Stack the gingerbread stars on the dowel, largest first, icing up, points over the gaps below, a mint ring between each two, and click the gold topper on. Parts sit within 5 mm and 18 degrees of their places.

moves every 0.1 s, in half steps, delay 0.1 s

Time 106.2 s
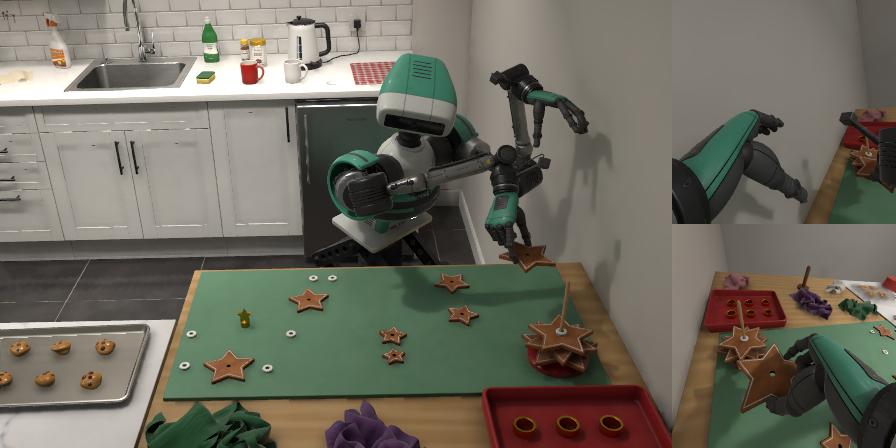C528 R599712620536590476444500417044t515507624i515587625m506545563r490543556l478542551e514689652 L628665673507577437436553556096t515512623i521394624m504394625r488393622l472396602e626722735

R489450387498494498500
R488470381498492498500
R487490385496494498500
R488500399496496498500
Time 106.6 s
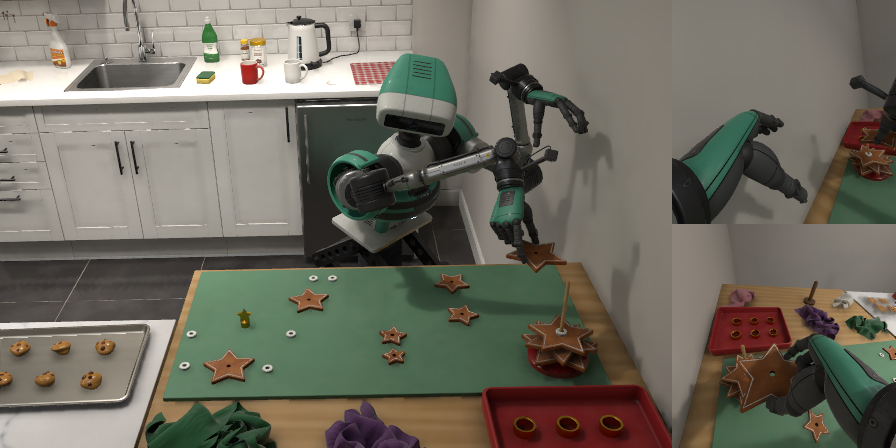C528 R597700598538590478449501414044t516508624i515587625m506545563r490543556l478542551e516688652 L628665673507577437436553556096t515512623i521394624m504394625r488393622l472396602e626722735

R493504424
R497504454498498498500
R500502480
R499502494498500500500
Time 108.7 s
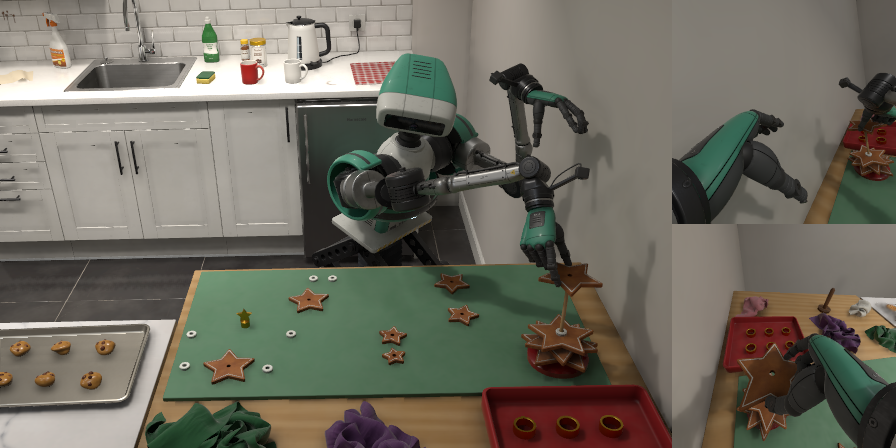C528 R610702580540589478451500413044t517508625i515587625m506545563r490543556l478542551e537691658 L628665673507577437436553556096t515512623i521394624m504394625r488393622l472396602e626722735

R500516500
R500514500
R500510502
hold
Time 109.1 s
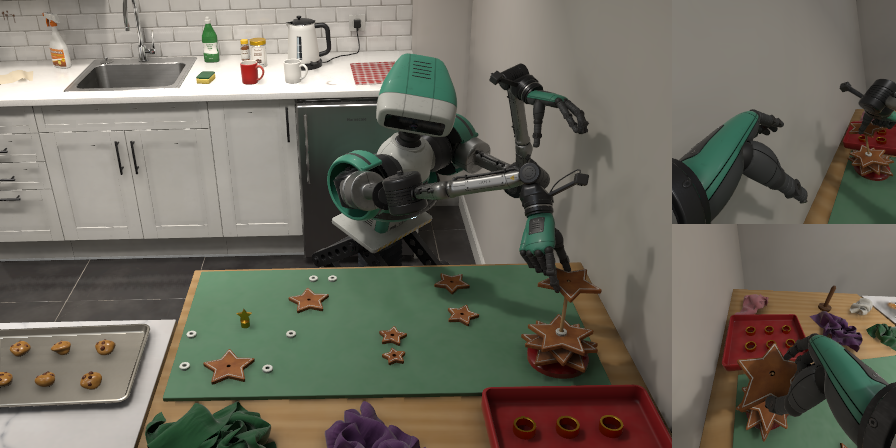C528 R610706581540589478451500413044t517508625i515587625m506545563r490543556l478542551e535692656 L628665673507577437436553556096t515512623i521394624m504394625r488393622l472396602e626722735

hold
hold
R500498500t500519498
hold
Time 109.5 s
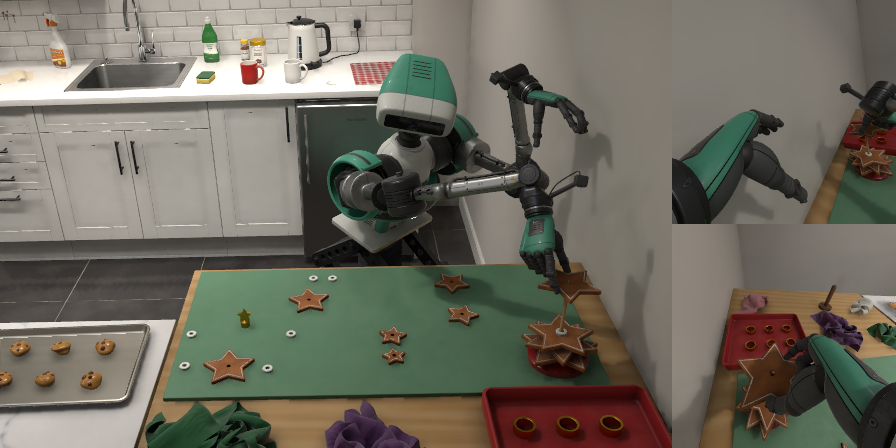C528 R610706581540589478451500413044t517508625i515588625m506545563r490543556l478542551e534693656 L628665673507577437436552556096t515512623i521394624m504394625r488393622l472396602e626722735

hold
R500512500
R500530500e483508492
R500552500e474518485
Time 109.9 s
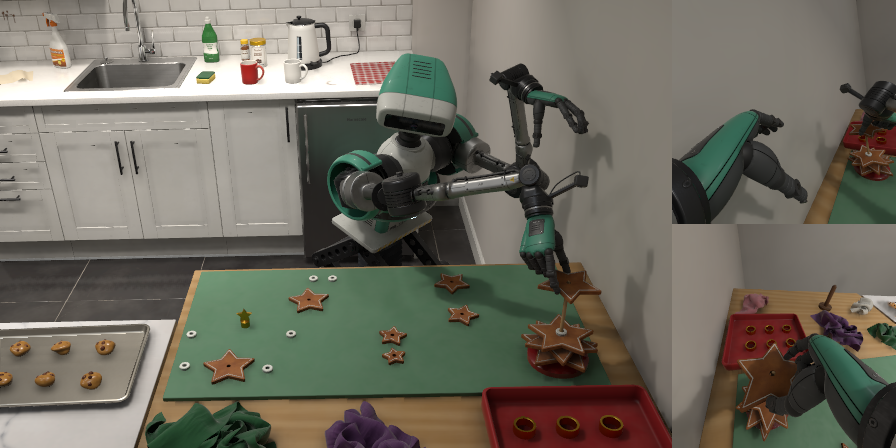C528 R610707581540589478451500413044t516508624i515588625m506545563r490543556l478542551e534693656 L628665673507577437436553556096t515512623i521394624m504394625r488393622l472396602e626722735

R500568500e470524483
R500580500
R500578500
R500574502
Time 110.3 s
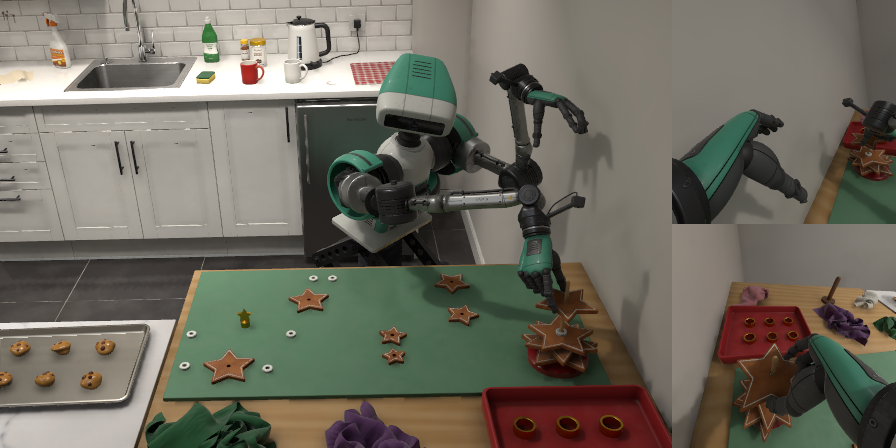C528 R610721580540589478451500413044t516508624i515587625m506545563r490543556l478542551e529698652 L628665673507577437436553556096t515512623i521394624m504394625r488393622l472396602e626722735

R500566502
R500546502
R500526500
R500510500
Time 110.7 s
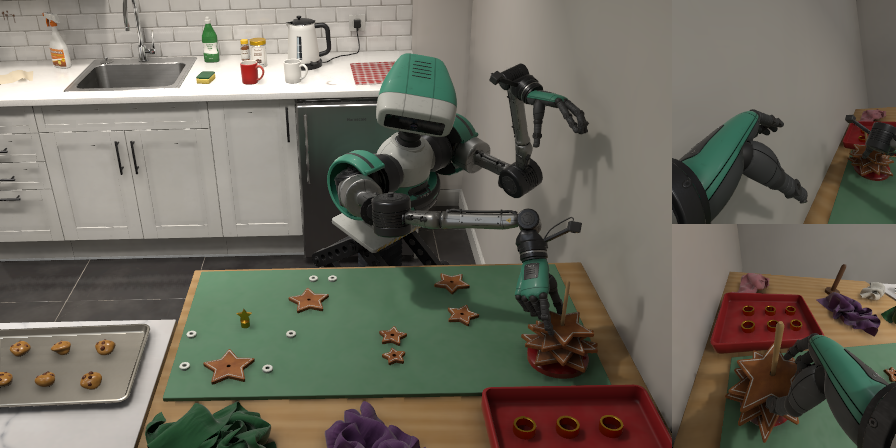C528 R610735581540589478451500413044t516508624i515588625m506545563r490543556l478542551e526704650 L628665673507577437436552556096t515512623i521394624m504394625r488393622l472396602e626722735

R500502502
hold
R500502500
hold
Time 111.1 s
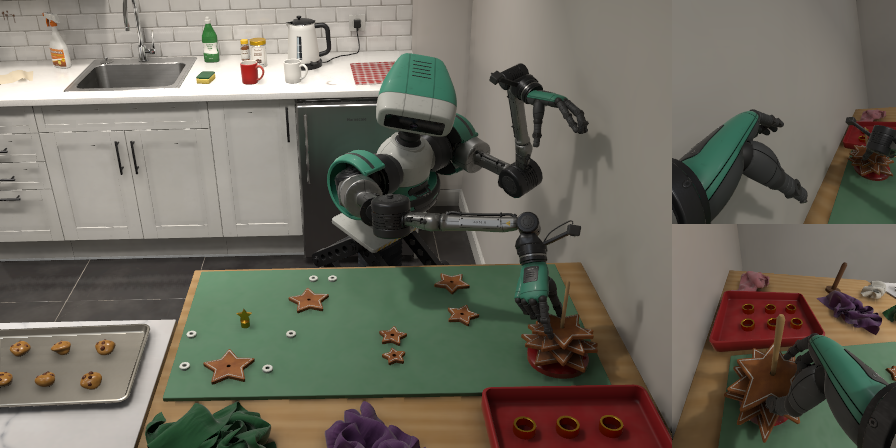C528 R610736581540589478451500413044t516508624i515588625m506545563r490543556l478542551e526704649 L628665673507577437436553556096t515512623i521394624m504394625r488393622l472396602e626722735

hold
Rt502518499i501483500
Rt501510501i500492501m500499501
Rt501498502i500502502m500499505r500499502l501499501
Rt500484500i500513500m500500507r500499503l500499501
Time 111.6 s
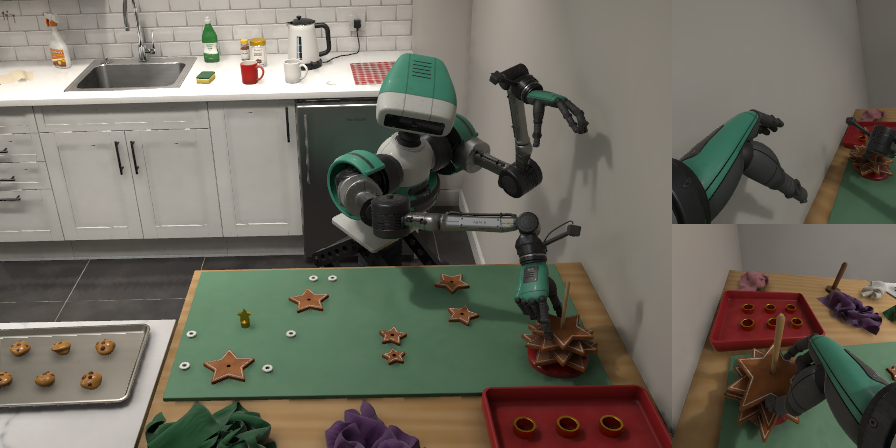C528 R610736581540589478451500413044t517508625i515589626m506545564r490543556l478542551e526704649 L628665673507577437436553556096t515512623i521394624m504394625r488393622l472396602e626722735

Ri501516498m500501507r500497507l500499504
Rt498485497m500500506r500499507l501498507
Rm500499504l501498506
Ri500502499m500499503r500501503
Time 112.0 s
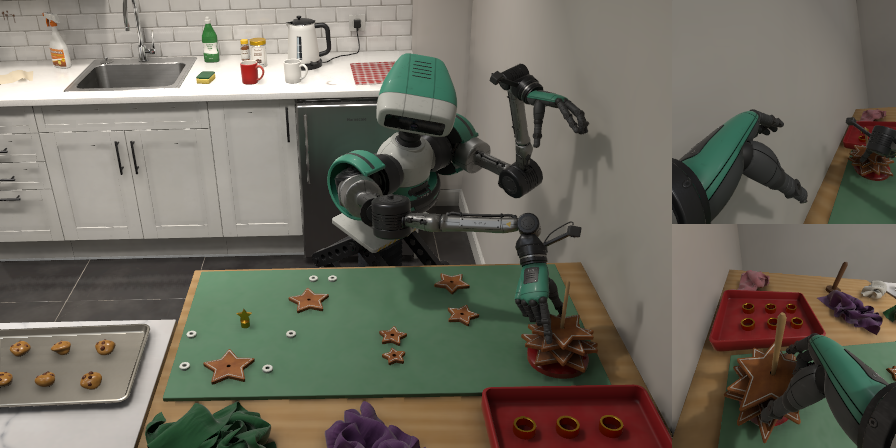C528 R610736580540589478451500413069t516490624i516603624m506544572r490540564l479539557e526704649 L628665673507577437436552556096t515512623i521394624m504394625r488393622l472396602e626722735

Rr500500502
R498490502l500500501
R496476502
R479460510
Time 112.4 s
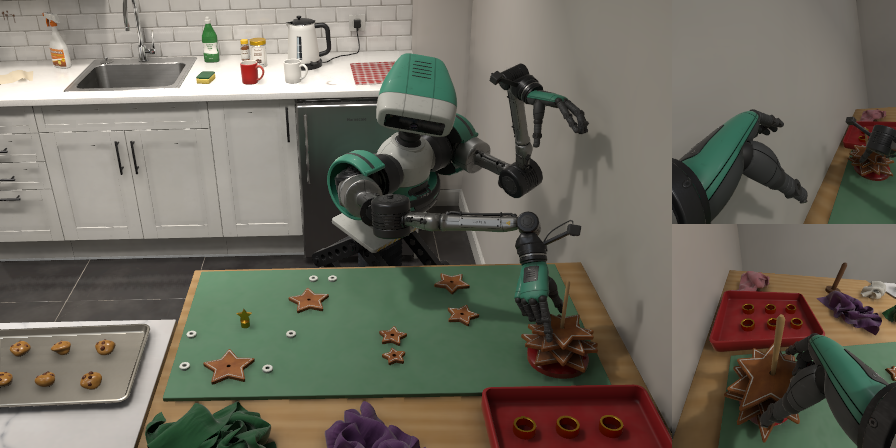C528 R610735581540589478451500413070t515488623i516602625m506544574r490540566l479539559e526704649 L628665673507577437436552556096t515512623i521394624m504394625r488393622l472396602e626722735

R454450523e445472494
R423456527t500505501i499495500
R394474522t500511501i499490500
R377494512t500513501i500491500
